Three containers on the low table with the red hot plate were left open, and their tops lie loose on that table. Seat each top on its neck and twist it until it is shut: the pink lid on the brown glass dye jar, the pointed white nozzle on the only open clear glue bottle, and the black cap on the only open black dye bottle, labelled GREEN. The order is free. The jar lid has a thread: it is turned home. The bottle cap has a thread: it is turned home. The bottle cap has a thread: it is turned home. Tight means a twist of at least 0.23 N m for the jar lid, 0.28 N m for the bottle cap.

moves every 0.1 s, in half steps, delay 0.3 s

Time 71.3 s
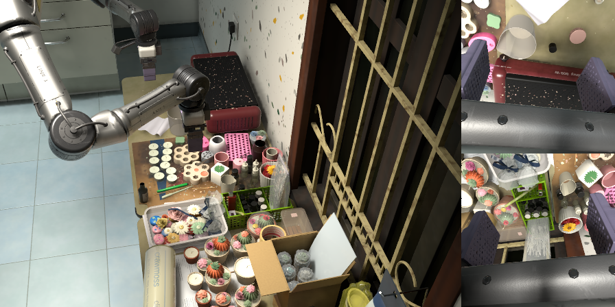C542 R478739540500600499478501598094e413698491 L434754644500600500478500598094e386712709

hold
B500496496
B500486485
B500472471
B501459457
B502449446
B504443439
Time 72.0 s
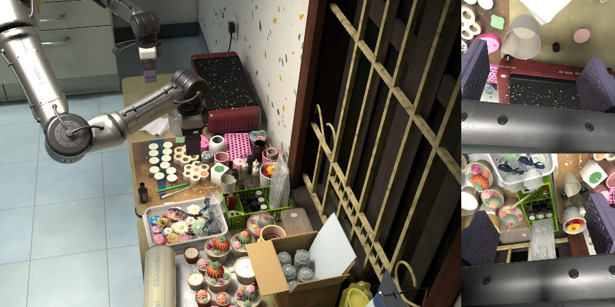C542 R477739536500600500480500598094e411698487 L435754641500600500480500598094e388712706

B508440436
B511441435
B512445438
B512453446
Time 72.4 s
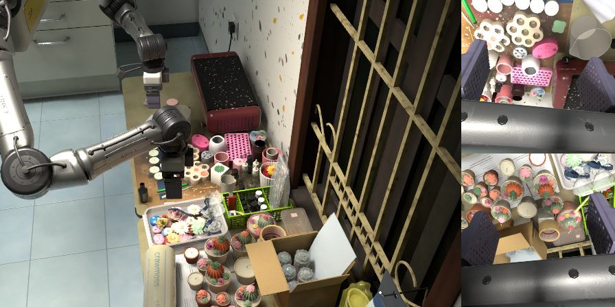C542 R468739490500600499497501600094e397698459 L446754600500600500498500600094e408712679

B512464456
B510475469
B505487483
hold
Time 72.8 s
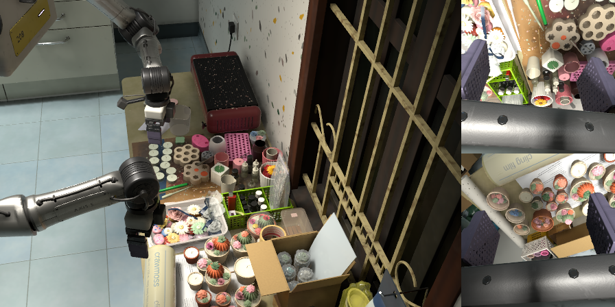C542 R456739447500600499515501599094e379698429 L453754559500600500515500599094e430712643

hold
hold
hold
hold
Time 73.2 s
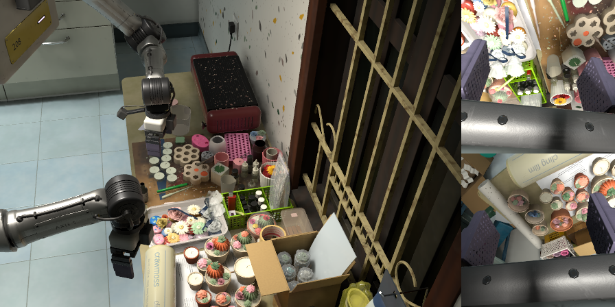C542 R452739438500600500520500598094e372698420 L454754551500600500520500598094e436712631

hold
hold
hold
hold
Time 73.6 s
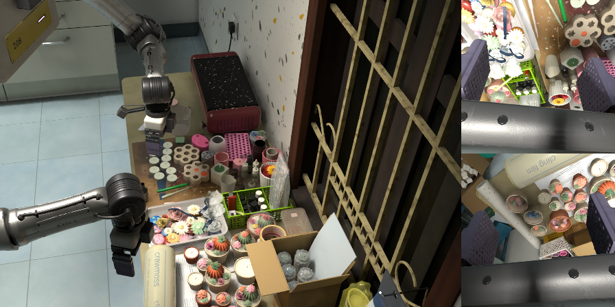C542 R452739438500600499519501598094e373698421 L454754551500600500520500598094e436712631

hold
hold
hold
Re501506498 Le502506499
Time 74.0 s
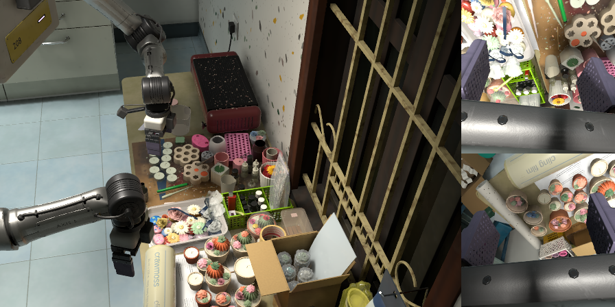C542 R452739439500600499519501598094e373698420 L454754551500600500520500598094e436712631

R500498500e501510498 L500498500e504512501
Re503512495 Le506514500
Re503512495 Le506516500
Re503516495 Le506518498
Re503520495 Le508520498
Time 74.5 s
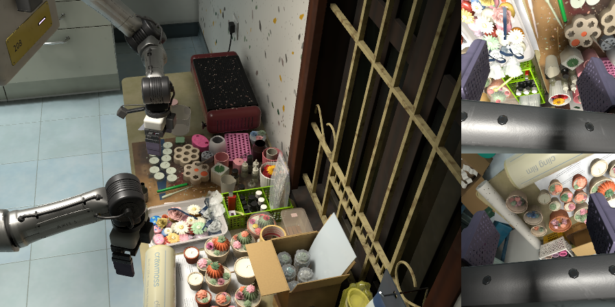C542 R452739439500600500519500598094e373699420 L454754551500600500520500598094e437713631

Re505522495 Le510524497
Re506524492 Le512526497
Re506524492 Le512528497
Re509526494 Le511530495
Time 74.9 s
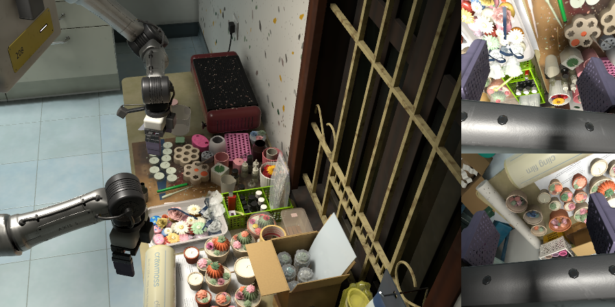C542 R452739439500600499519501598094e373703419 L454754551500600500520500598094e438717631

R500498500e509528494 Le513530494
Re509530494 Le513532494
Re511530493 Le512532493
Re511530495 Le514532492
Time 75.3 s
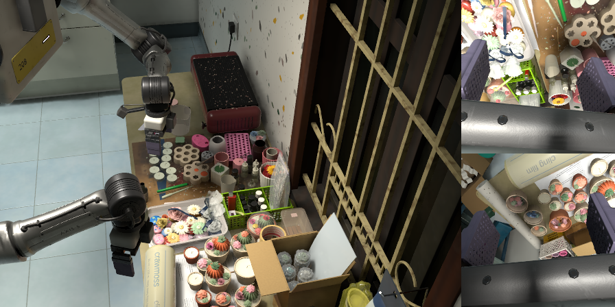C542 R452739439500600499519501598094e375708418 L454754551500600500520500598094e440723631

Re511530495 Le514532490
Re511530495 Le514532490
Re513528494 Le516530490
Re513528494 Le521522494
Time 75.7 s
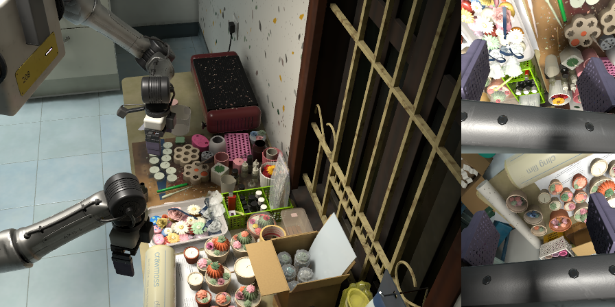C542 R452739439500600499519501598094e377715416 L454754552500600500520500598094e443730629

Re513526494 Le529512499
Re511518489 Le533506499
Re510510485 Le533506499
Re510506483 Le531506498
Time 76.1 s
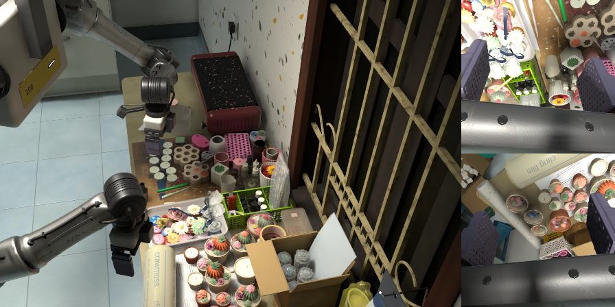C542 R452739439500600499520501598094e379721415 L454754551500600500520500598094e447737628

Re508506485 Le528508497
Re509508487 Le524508496
Re507506488 Le522506496
Re506504490 Le518504497
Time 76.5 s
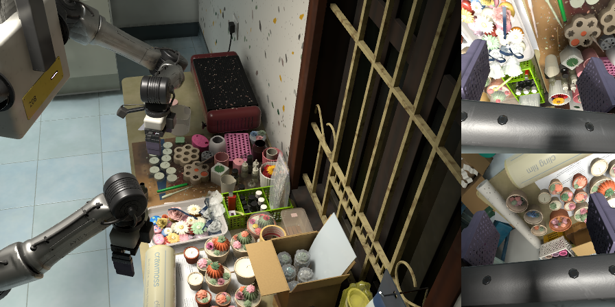C542 R452739439500600499520501598094e382724412 L454754552500600500520500598094e454738627

Re504502493 Le514502498
R500502500e502502493 L500502500e510502499
Re503502495 Le508502500
hold
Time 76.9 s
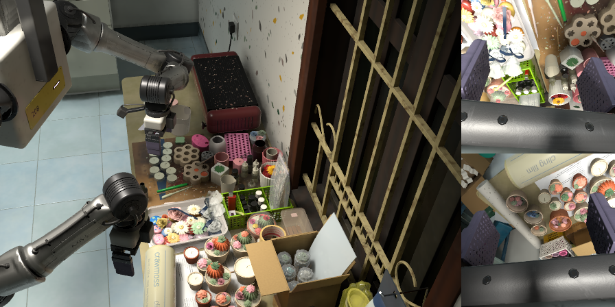C542 R452739439500600499520501598094e383725409 L454753552500600500520500598094e458739627

Re501502498 Le504502499
hold
hold
hold
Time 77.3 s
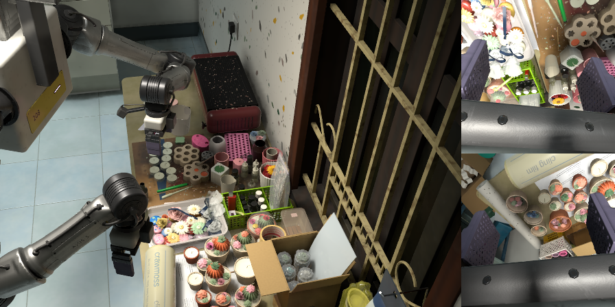C542 R452739439500600499520501598094e384726408 L454754552500600500520500598094e460740626

hold
R503508528499496490500e495490495 L522502504500496500493e507482512
R503514559499492480500e491480490 L550504509500490500478e514460527
R506520592500488471500e496482493 L581504516500482500500e521436538
R509524618502484462500e510508506 L603504520500478500462e523420541
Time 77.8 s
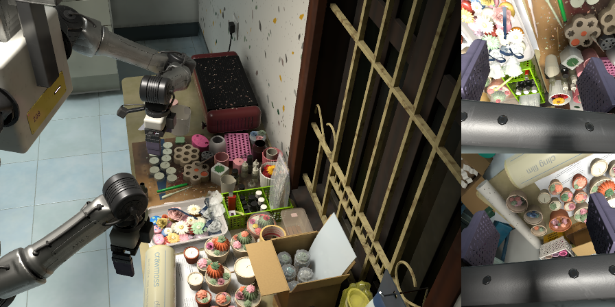C542 R452739439500600499520501598094e384726408 L454754552500600500520500598094e461740626

R508526630501484456500 L616502523500474500500e521420534
R507526635501484456500 L618502524500474500460e513446517
R515524633501482456500 L618506522499474498465e507474502
R526522628501482456500 L615514519499476498463
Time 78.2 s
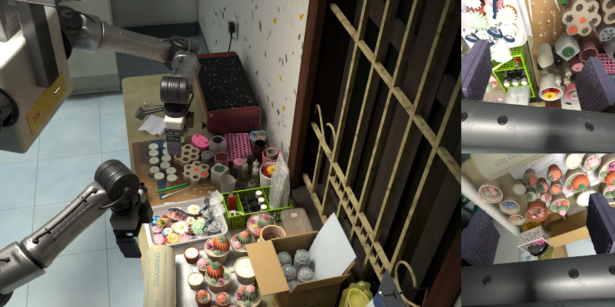C542 R453743457521598500511498599094e384724408 L470755554500600500508500600085e465727633

R532522628501484458500 L610530518500480500500
R531522630502484460500 L604550518500482500477
R519522632502484460500 L588574518499486498500
R502520632502486460495 L570592514499492498500
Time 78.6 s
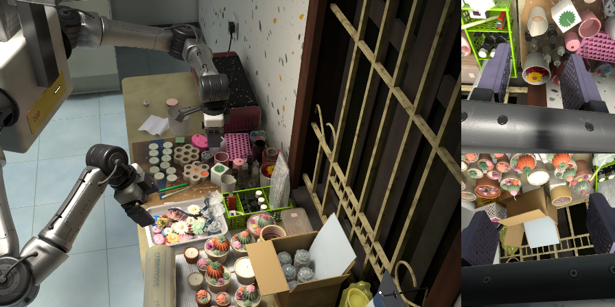C542 R457748485551586504497497600094e394737418 L495756559500600500489500599049e467719635

R487522630502488462500e524566591 L555604510
R485524630505488464490e516562591 L543604505
R497522629507490465500e512556592 L532586504
R510522630509490464489e513548596 L521562503
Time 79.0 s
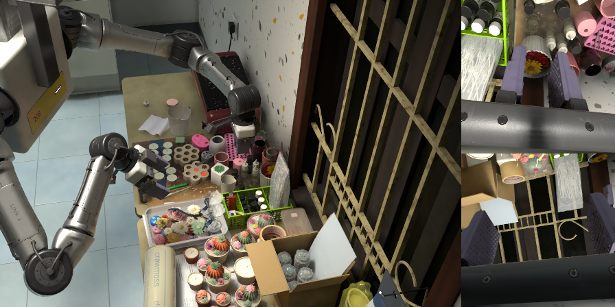C542 R461752510571569511486498599094e404753436 L513768562500600500479500598026e467724629

R518520630510490466500e513538596 L511532501
R521522631508490467495e511532596 L502512499
R521520631508492467500e510524599
R520522629508492469496e508518599
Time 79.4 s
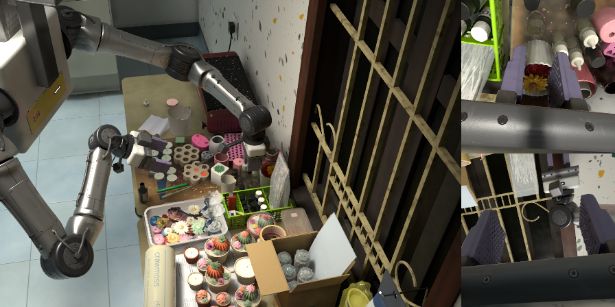C542 R460756538586547520478498598080e408765457 L522787564500600500478500598026e466730622

R522522627508490469500e507512597
R520520621508490469497e507506595
R516518597506494476500e505500579
R512514569504496484500e503498559
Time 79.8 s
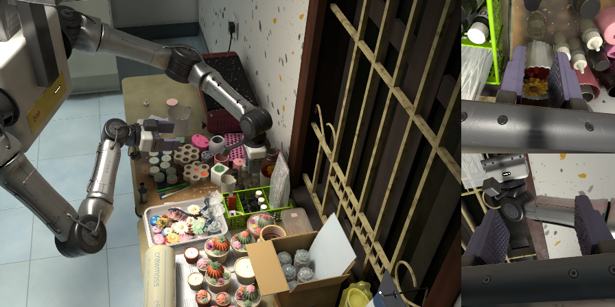C542 R464761571593521529471499596070e410771479 L523790564500600500478500598026e466731621

R509510535502496491500
hold
R503502495500500500500
hold
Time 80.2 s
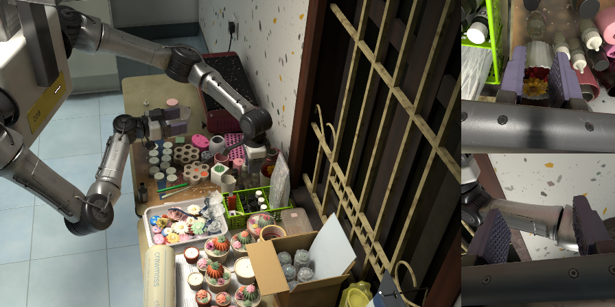C542 R467764593594501535465500594067e411771496 L523790564500600500478500598026e466731621

L500504500500500500497
L500522500
L499542498500500500495
L499550496
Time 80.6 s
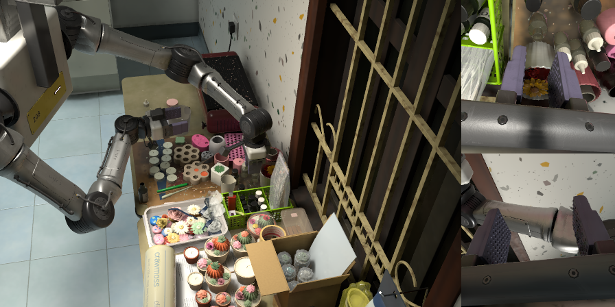C542 R468765594593500536464500593067e411771497 L523790564500600500478500598026e466731621

L499550498
L500542500
L502532501
L501518502
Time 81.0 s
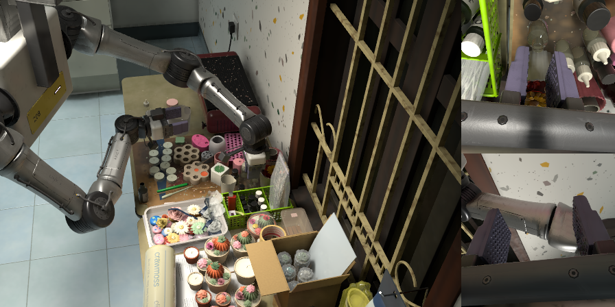C542 R468765594593500536464500593067e411771497 L523797564500600500478500598021e465734619

L499508498500500500479
hold
hold
hold
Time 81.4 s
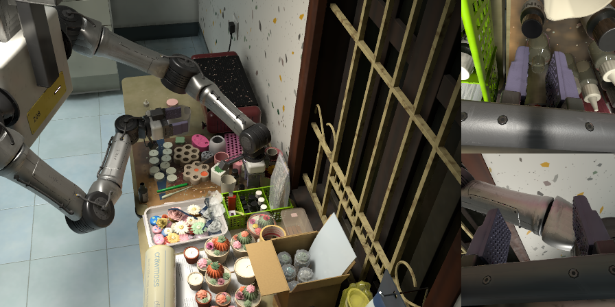C542 R468765594593500535465500593067e411771497 L523804564500600500478500598021e464737616

hold
hold
hold
hold
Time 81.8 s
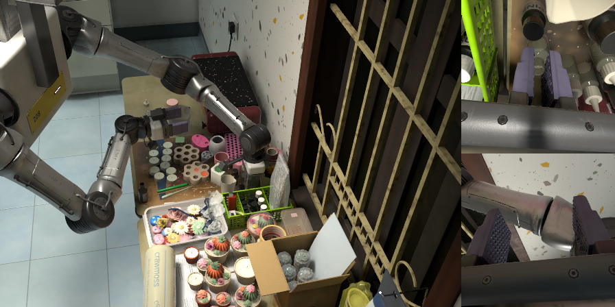C542 R468765594593500536465500593067e412771497 L523804563500600500478500598012e464737615

L500478500e507484511
L501456502
L502440501
R502500501 L501434502
L496414501500502500500
